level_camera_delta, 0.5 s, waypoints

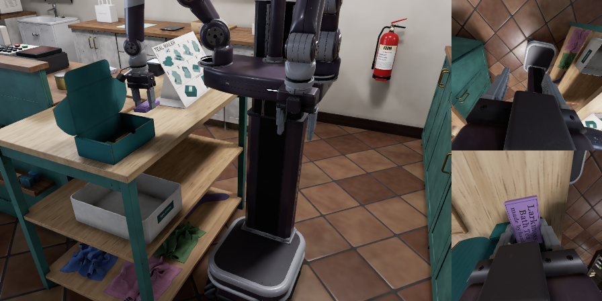R -311 492 1249, 6 100 -2, 92 -6 -38, 54. L 185 401 828, 5 99 9, -90 0 44, 70. Base. Camera 602, 0 49 87, 100 0 0

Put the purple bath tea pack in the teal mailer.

R437504391503505507491 L500500499500500500500 B500500500
